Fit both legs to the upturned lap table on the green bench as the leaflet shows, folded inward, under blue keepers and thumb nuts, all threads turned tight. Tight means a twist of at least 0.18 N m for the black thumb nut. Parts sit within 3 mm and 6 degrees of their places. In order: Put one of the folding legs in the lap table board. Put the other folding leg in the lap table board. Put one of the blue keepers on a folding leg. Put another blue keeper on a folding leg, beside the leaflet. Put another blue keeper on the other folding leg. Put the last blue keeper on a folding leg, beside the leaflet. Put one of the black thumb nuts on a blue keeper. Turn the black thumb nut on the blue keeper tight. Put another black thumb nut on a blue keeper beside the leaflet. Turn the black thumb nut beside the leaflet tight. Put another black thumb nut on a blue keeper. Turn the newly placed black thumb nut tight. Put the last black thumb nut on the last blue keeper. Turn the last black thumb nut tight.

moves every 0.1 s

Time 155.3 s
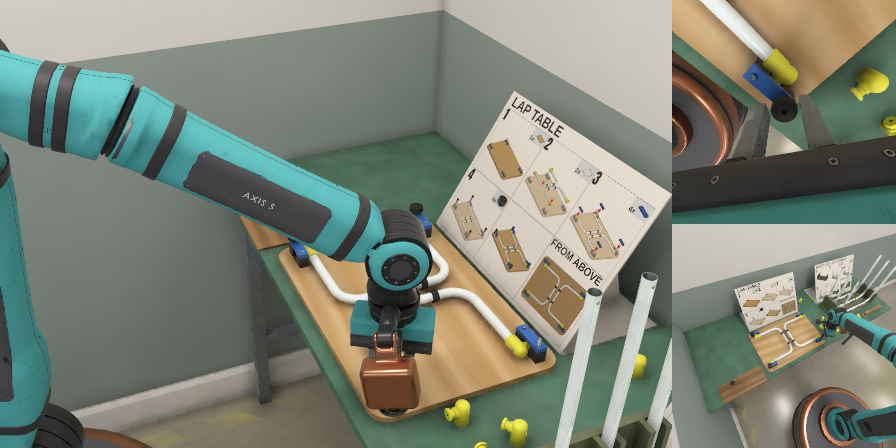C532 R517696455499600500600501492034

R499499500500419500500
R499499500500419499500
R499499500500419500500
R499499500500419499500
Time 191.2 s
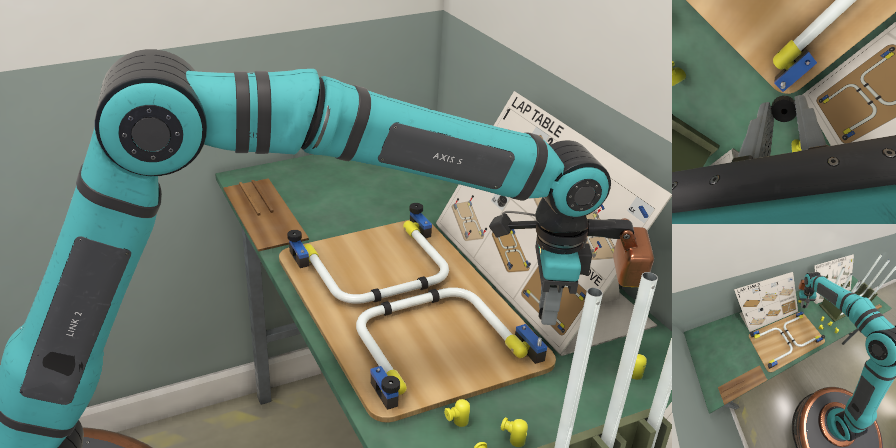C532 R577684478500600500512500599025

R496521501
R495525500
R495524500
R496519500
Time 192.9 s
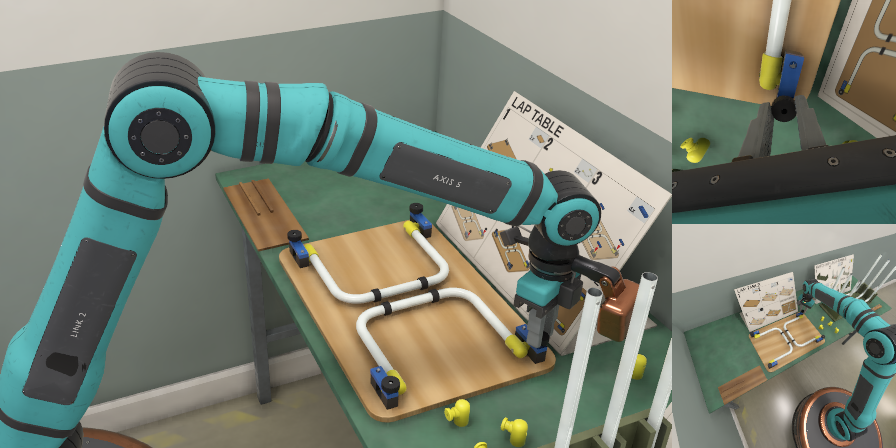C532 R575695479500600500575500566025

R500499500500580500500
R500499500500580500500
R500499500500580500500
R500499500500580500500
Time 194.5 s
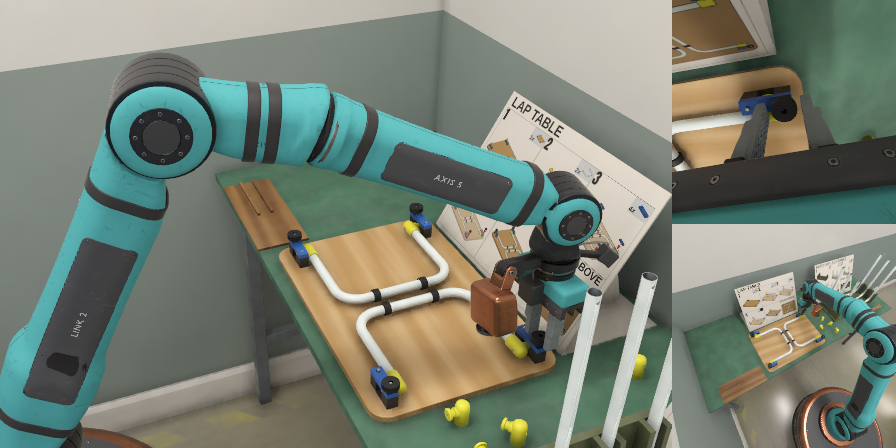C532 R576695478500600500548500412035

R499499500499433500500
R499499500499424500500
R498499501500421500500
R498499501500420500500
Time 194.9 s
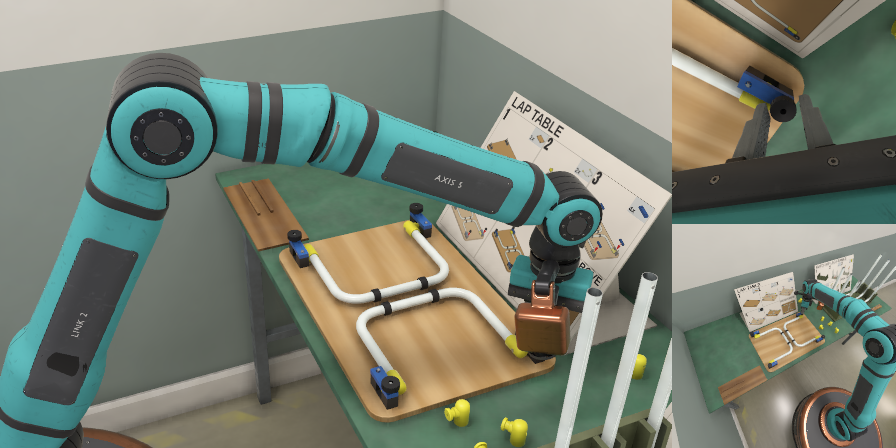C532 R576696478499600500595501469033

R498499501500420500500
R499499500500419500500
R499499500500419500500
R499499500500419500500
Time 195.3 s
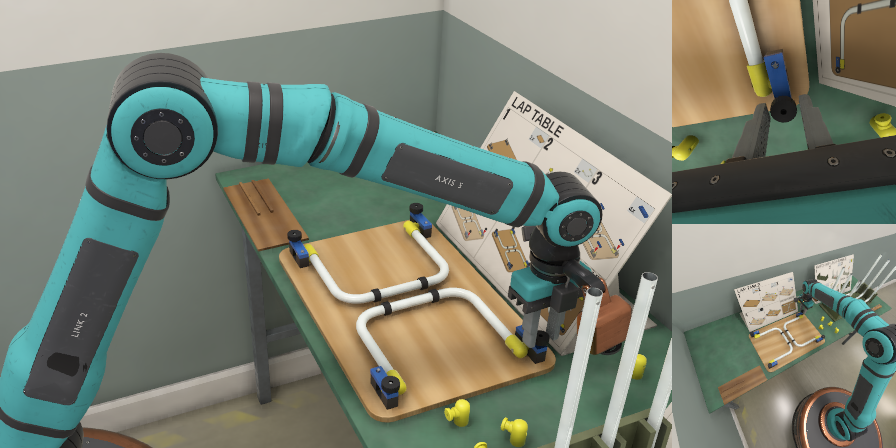C532 R576696478499600500587501550033

R499499500500420500500
R499499500500423499500
R499499500500442499500
R499499500500467499467
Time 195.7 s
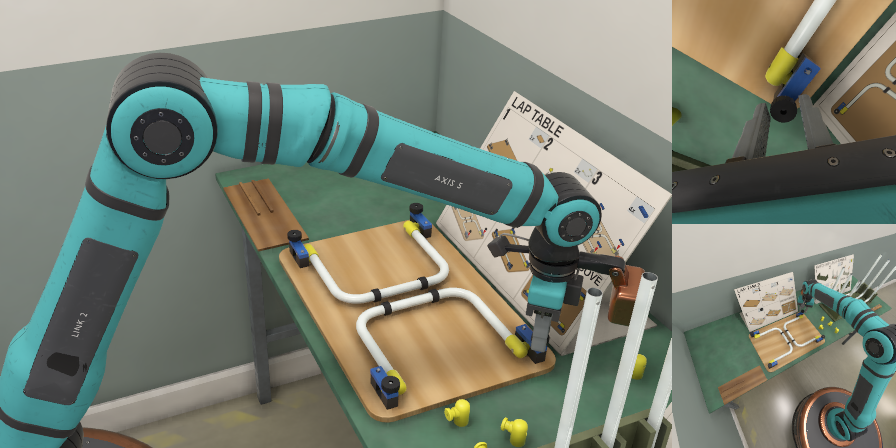C532 R576696478500600500531500595033

R499498500500505500500
R499499500500539500500
R499499501501563500500
R499499501500574500500
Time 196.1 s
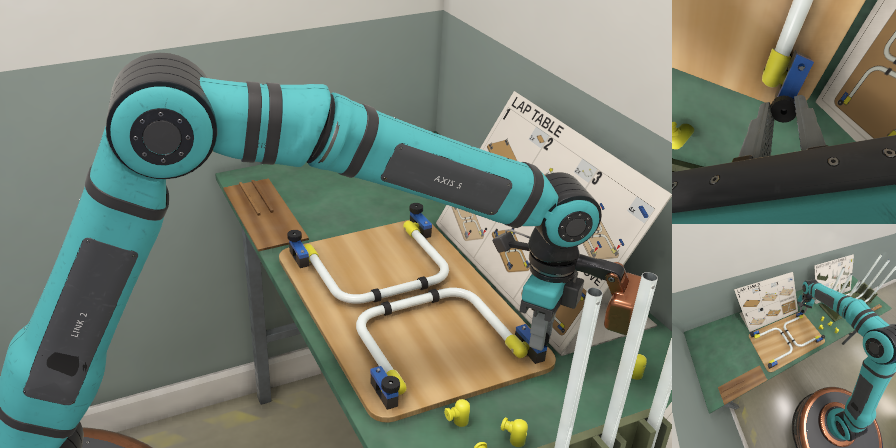C532 R576696478500600500552500585024

R499499501500578500500
R499499501500579500500
R499499501500580499500
R499499501500581499500
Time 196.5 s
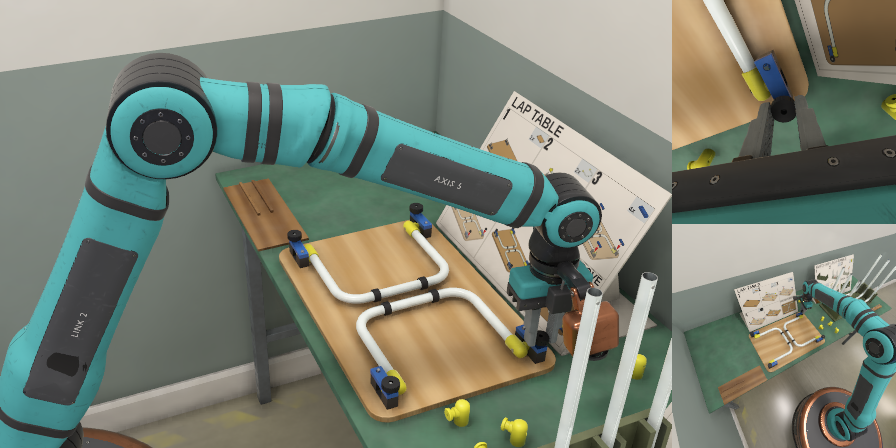C532 R576696478500600500599500511024

R499499501500581499500
R499499501500581500500
R499499501500580500500
R499499501500577500500
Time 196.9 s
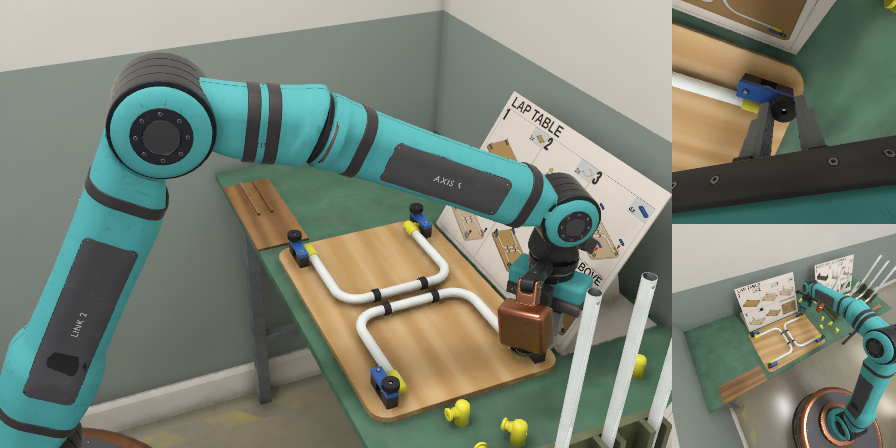C532 R575696478500600500575500434024

R499499501500559500500
R499499500500534500510
R499499500500495500509
R499499500500461500500
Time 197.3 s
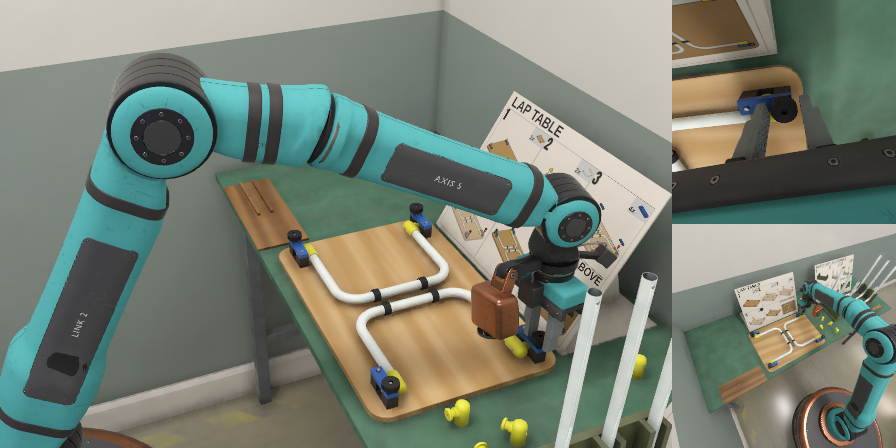C532 R575696478499600500550500413033

R499498500500437500500
R499498500500426500500
R499498501500422500500
R499498501500420500500
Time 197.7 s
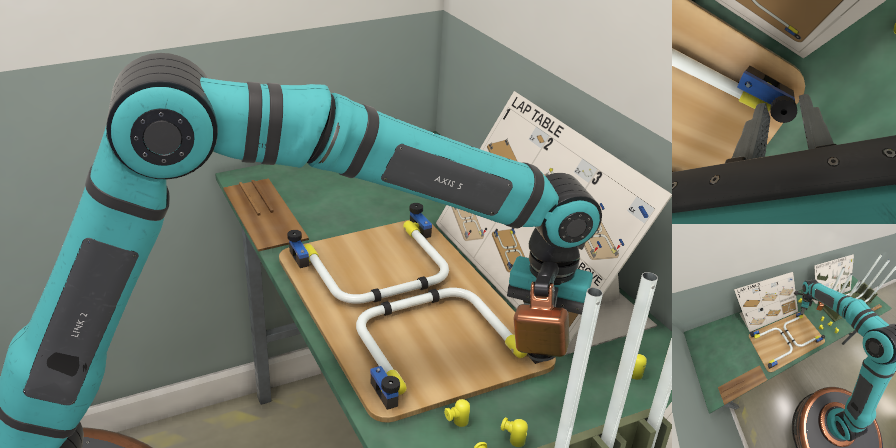C532 R576696478499600500591501459033

R499498501500419500500
R499498500500419500500
R499498500500419499500
R499499500500419499500
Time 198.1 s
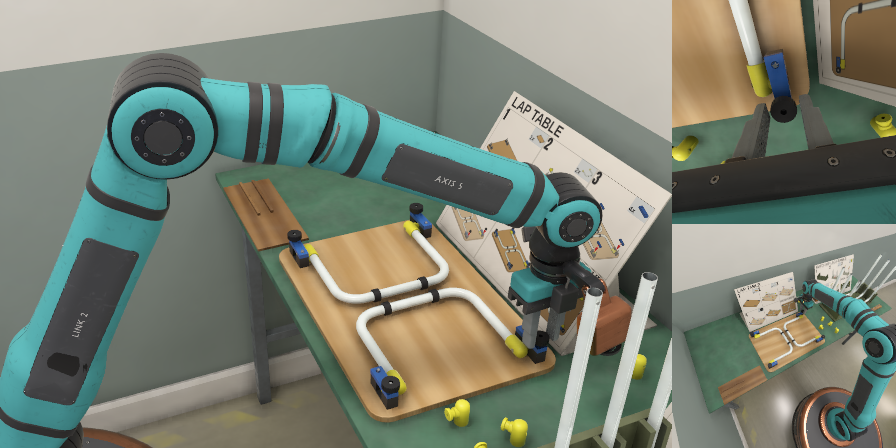C532 R576696478499600500587501550033

R499499500500420499500
R499499500500423500500
R499498500500442500500
R499498500500467500467
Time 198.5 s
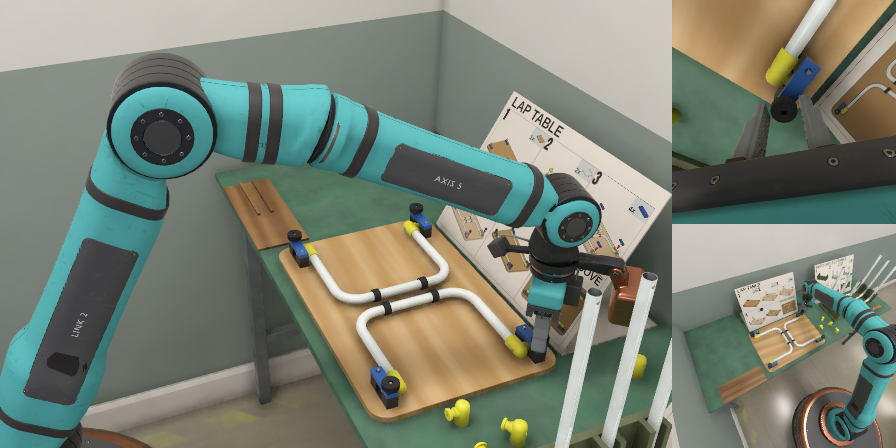C532 R576696478500600500536500593033

R499498501500506500500
R499498501500539500500
R499498501500563499500
R499498501500575499500
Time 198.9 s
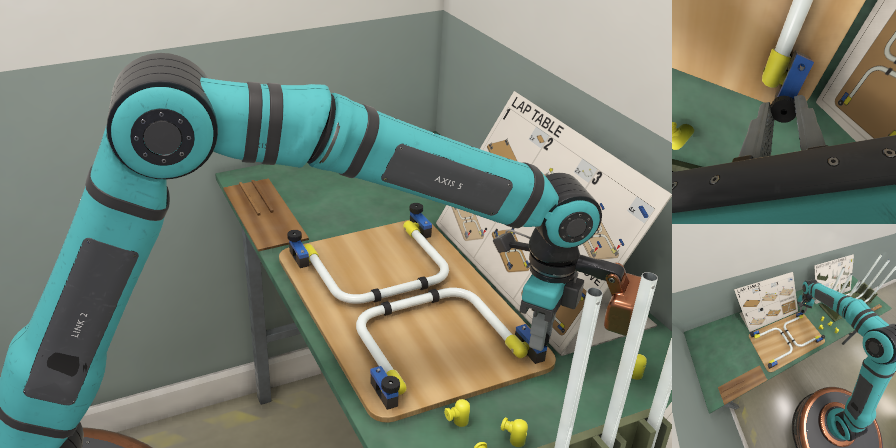C532 R576696478500600500561500580024

R499498501500579499500
R499498501500581499500
R499498501500581500500
R499498501500581500500
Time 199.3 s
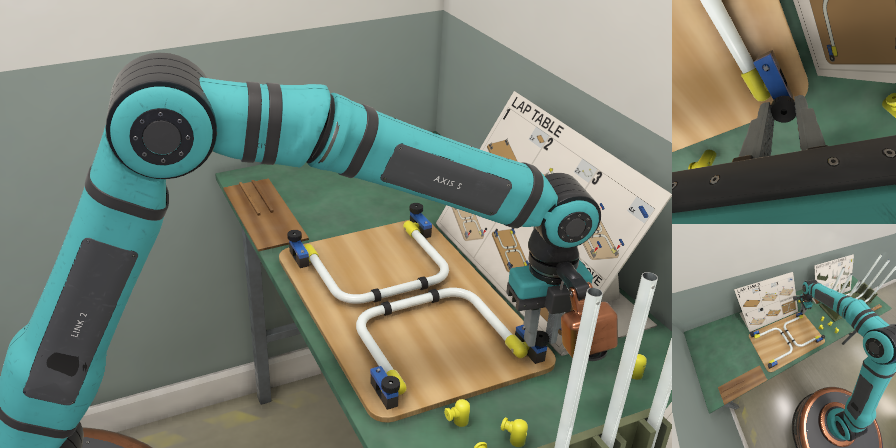C532 R576696478500600500600500509024

R499498501500581500500
R499498501500581499500
R499498501500582499500
R499498501500578499500
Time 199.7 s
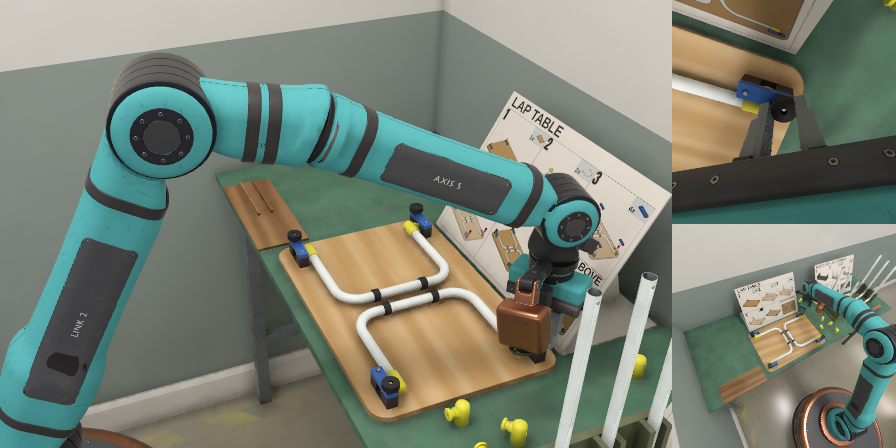C532 R575696478500600500574500432024

R499498501500558500500
R499498501501535500500
hold
hold
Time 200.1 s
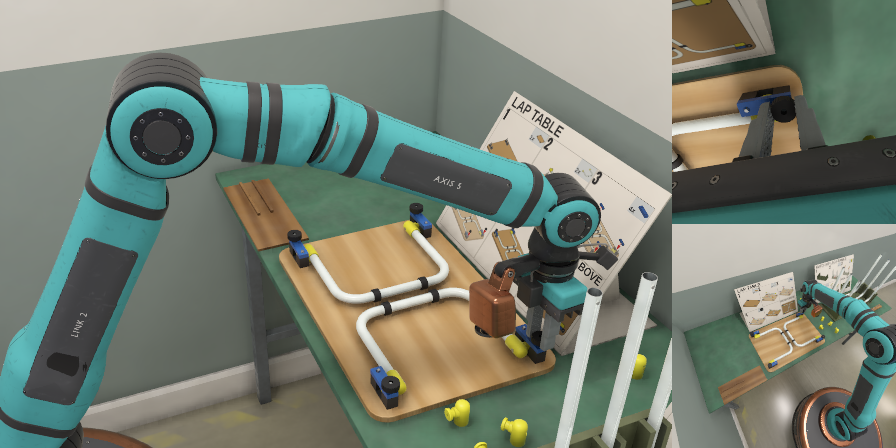C532 R575696478500600500542500409024

hold
hold
R499498501500477500510
R499498501500454500509
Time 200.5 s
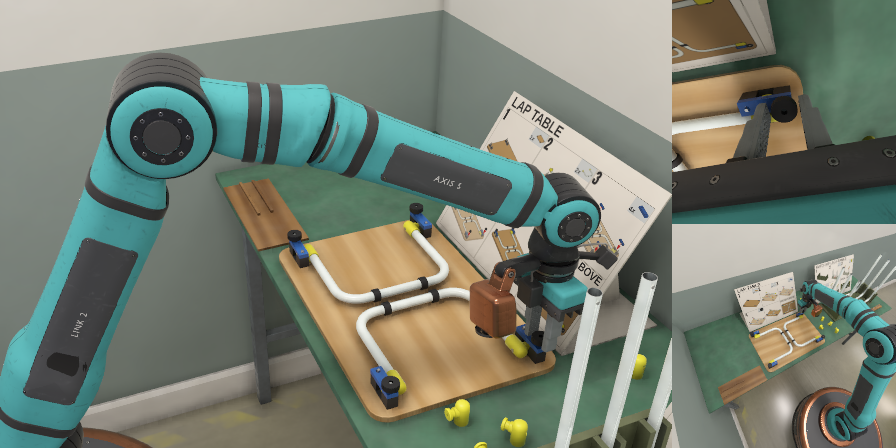C532 R575696479500600500548500412033

R499498500500433500500
R499499500500424500500
R499499500500421500500
R499499500500420500500
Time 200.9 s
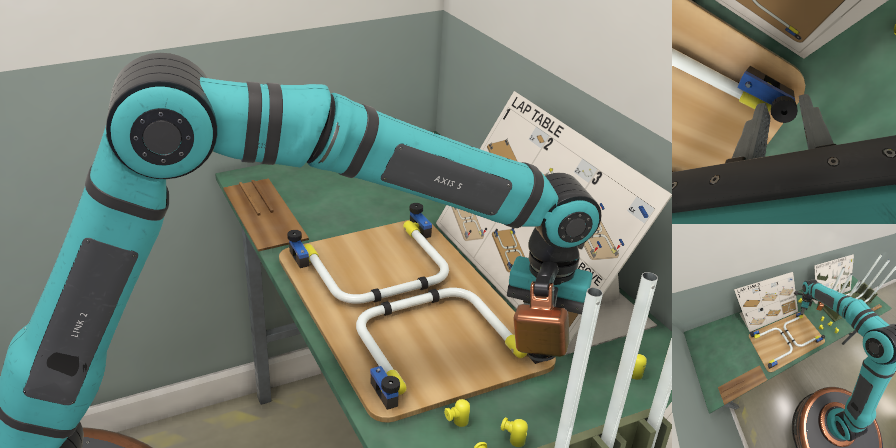C532 R575696478500600500595500469033

R499499500500420500500
R499498500500419500500
R499498500500419500500
R499498501500419499500
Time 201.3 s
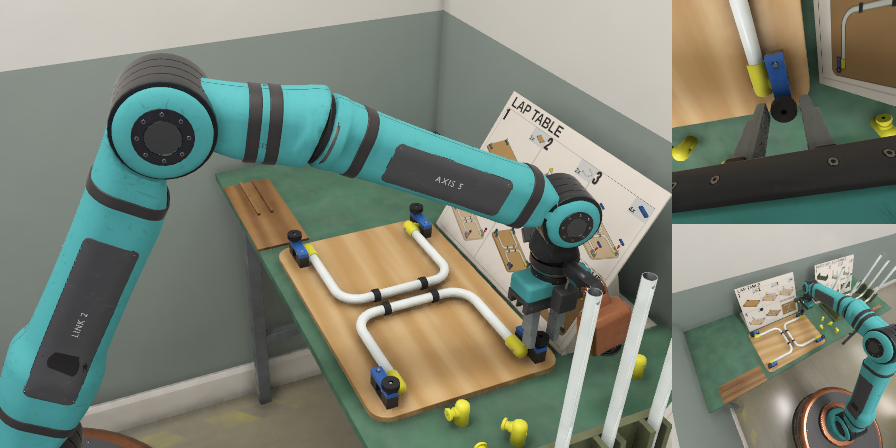C532 R576696478499600500587501550033

R499498501500420499500
R499498500500423499500
R499498500500442500500
R499499500500467500467
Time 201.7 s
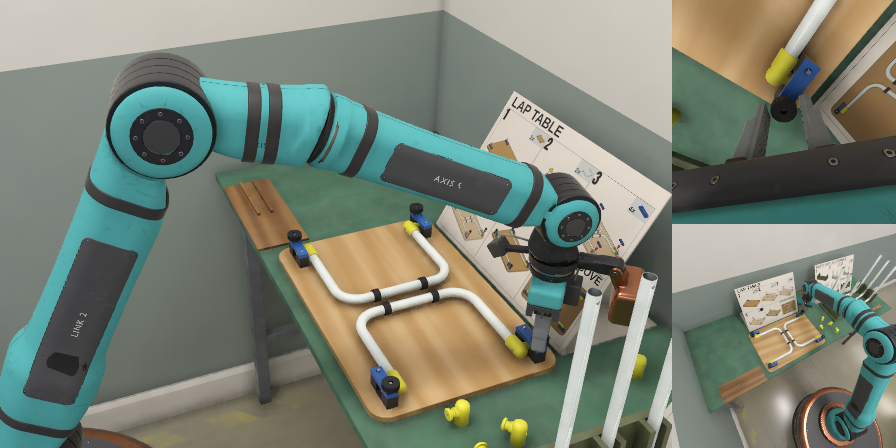C532 R576696478500600500531500595033

R499499500500505500500
R499499500500539500500
R499499500500563500500
R499499500500574499500
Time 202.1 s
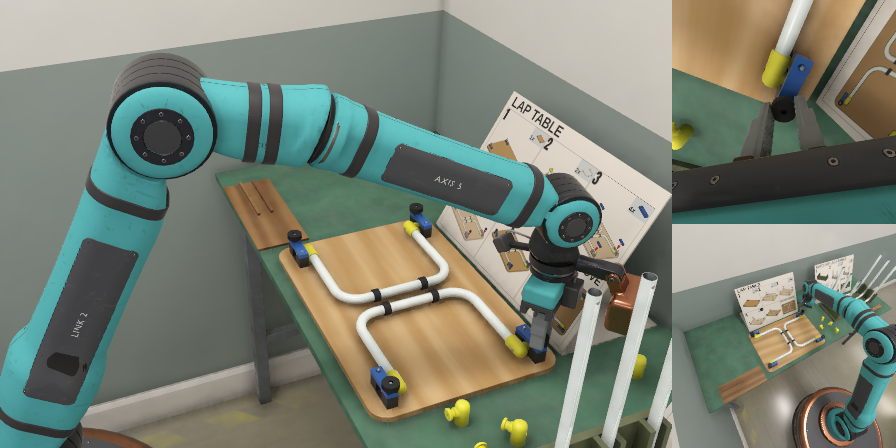C532 R576696478499600500560500580024

R499499500500578499500
R499499500500580499500
R499499501500580499500
R499499501500581499500
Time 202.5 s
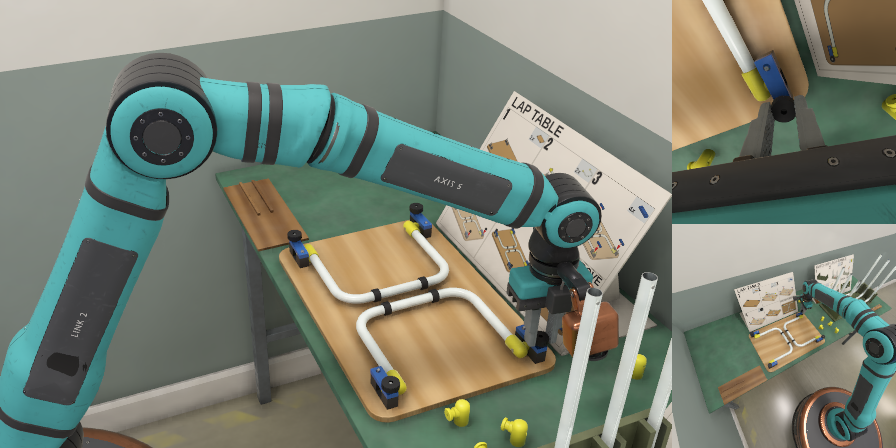C532 R576696478500600500599500511024

R499499501500580500500
R499499500500580500500
R499499500500580500500
R499499500500577500500
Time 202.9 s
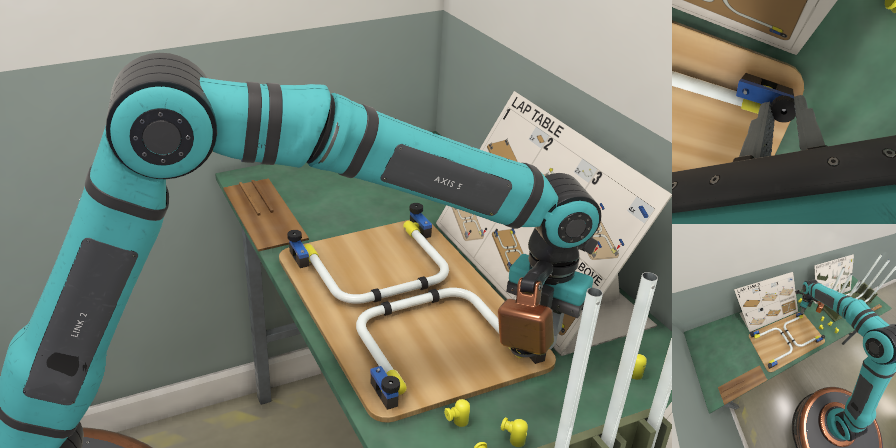C532 R575696478500600500575500434024

R499499500500559500500
R499499500500534500510
R499499500500496500500
R499499500500462500500
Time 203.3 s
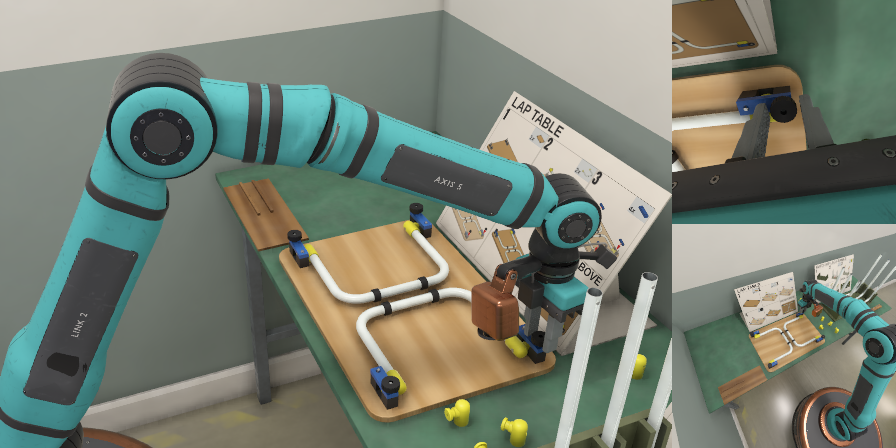C532 R576696478499600500550500413034

R499498501500438500500
R499498501500425500500
R499498501500421500500
R499498500500420499500
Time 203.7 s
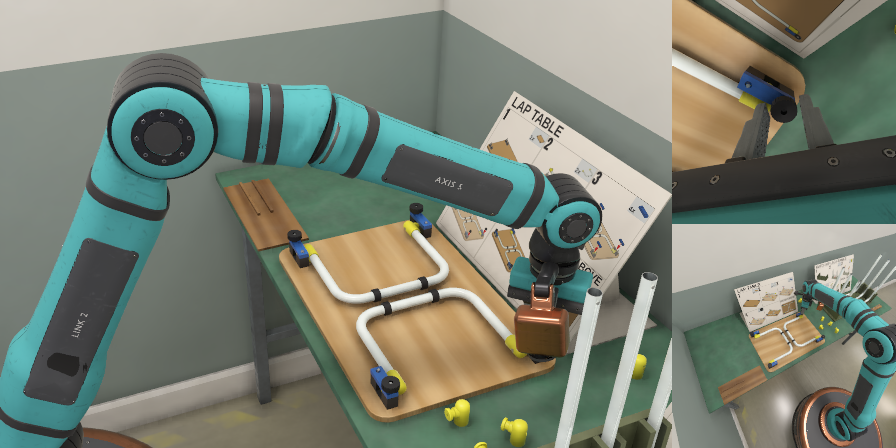C532 R576696478499600500595501469034

R499498500500420499500
R499498500500419499500
R499498501499419499500
R499499501499419500500
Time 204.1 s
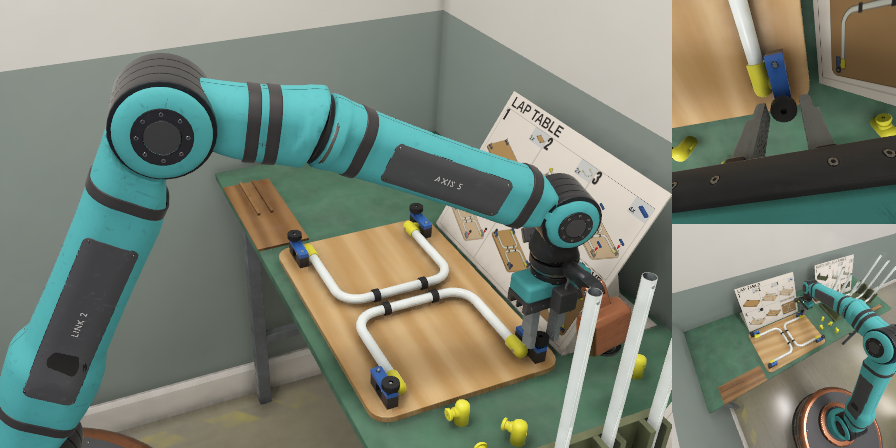C532 R576696478500600500587500550034

R499499501500419500500
R499499500500423500500
R499498500500442500500
R499498500500467500467
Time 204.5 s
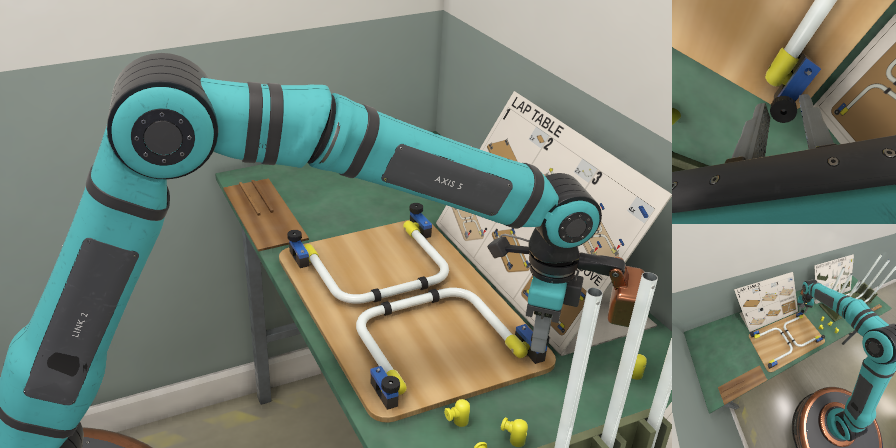C532 R576696478500600500531500595034

R498498500500506499500
R499499500500539499500
R499499500500563499500
R499498500500575500500
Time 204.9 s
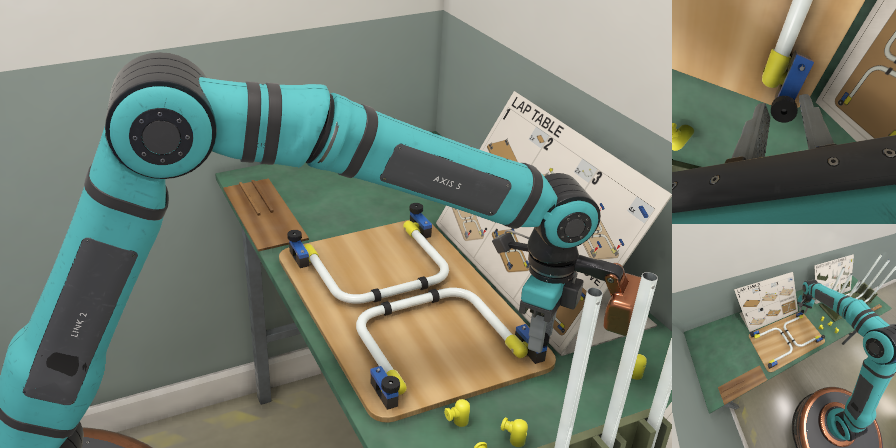C532 R576696478500600500553500585034

R499499500500579500500
R499498500500580500500
R499498501500581500500
R499498501500581500500
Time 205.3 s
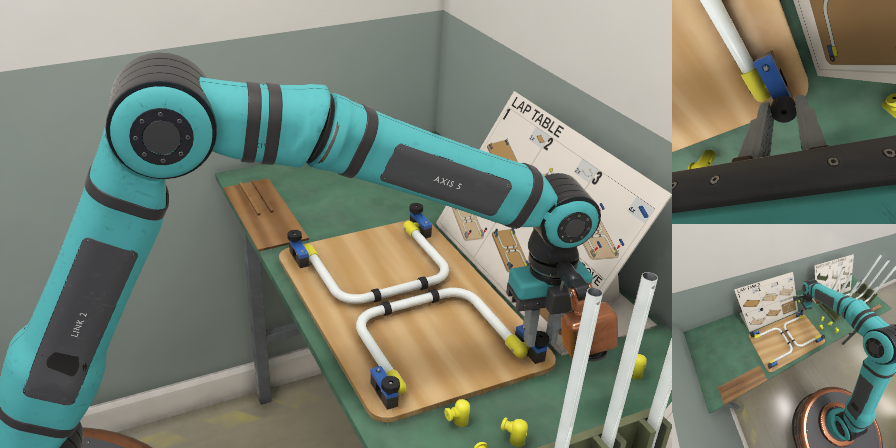C532 R576696478500600500598500520025

R499498501500581500500
R499498501500581500500
R499498500500581500500
R499498500500578499500
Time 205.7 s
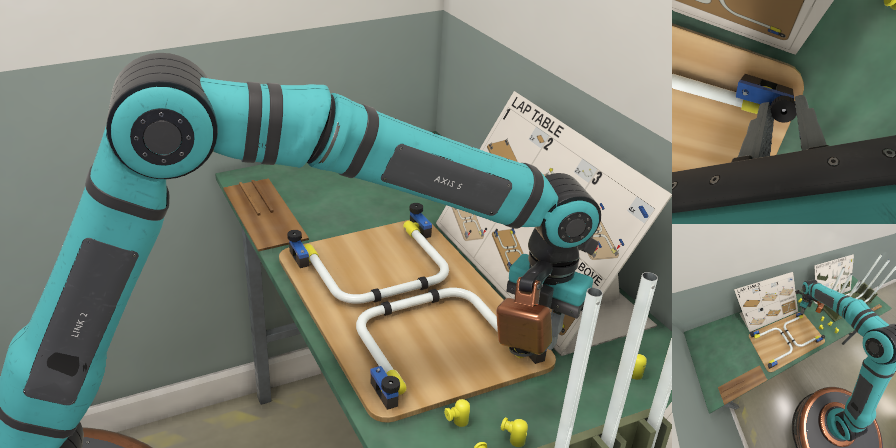C532 R575696478499600500574500433025

R499498500500558499500
R499498500500536499500
hold
hold
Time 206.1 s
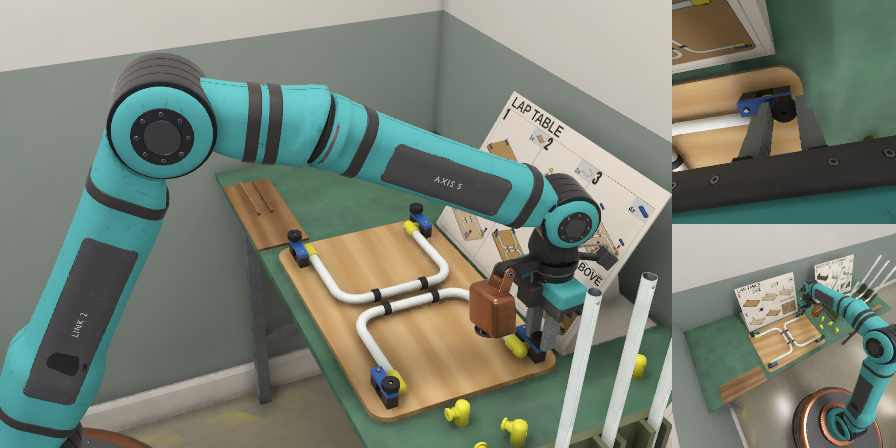C532 R575696478500600500541500409025

hold
hold
hold
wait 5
R499498500500477500510
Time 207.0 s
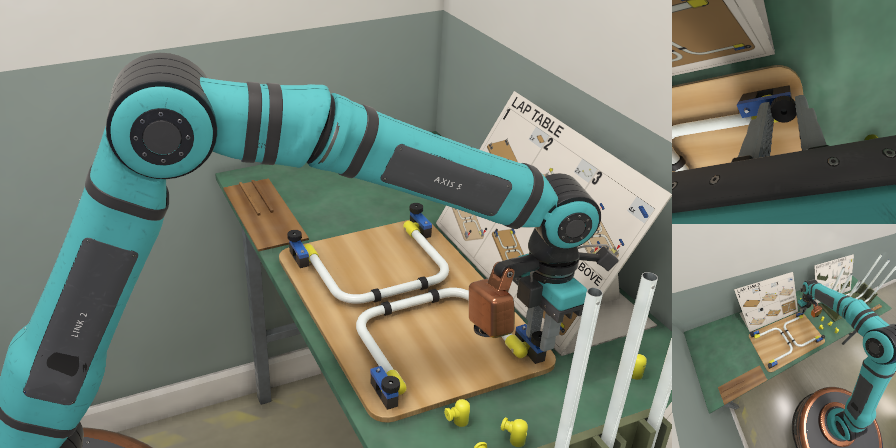C532 R575696478500600500541500409025

R499498500500454500508
R499498500500433500500
R499498500500424500500
R499498500500421499500
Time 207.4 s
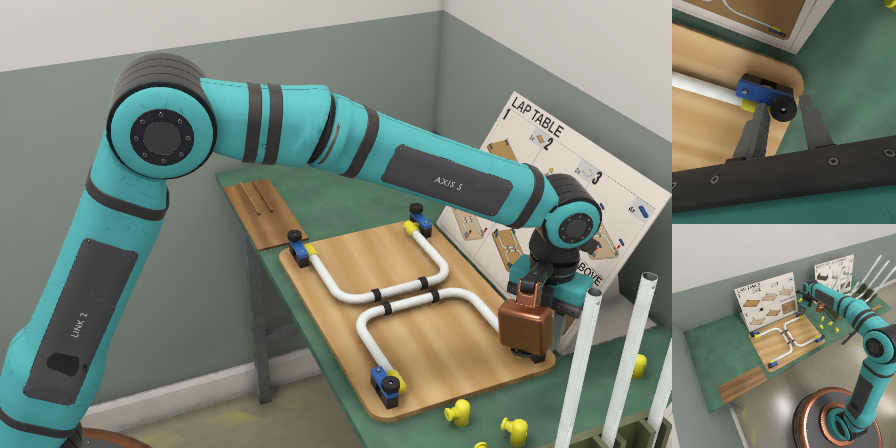C532 R575696478499600500587501450033

R499498500500420499500
R499498500500419499500
R499499501499419500500
R499499501499419500500
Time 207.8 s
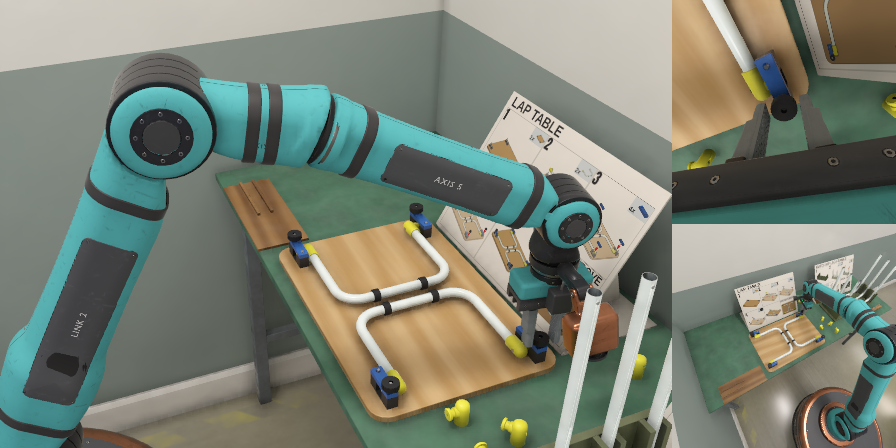C532 R575696478499600500595500531033

R499499501499419500500
R499498500500420500500
R499498500500423500500
R499498500500442500500
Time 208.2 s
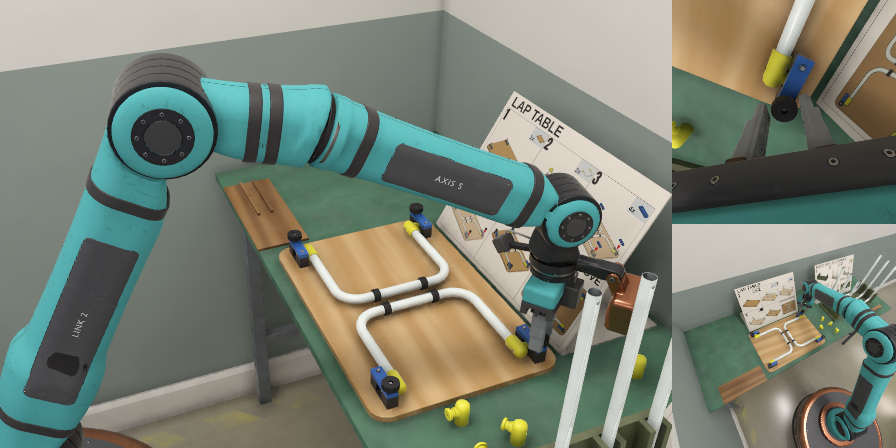C532 R576696478499600500543501590033

R499498500500467499467
R499499500501505499500
R499499500501539499500
R499499500501563500500
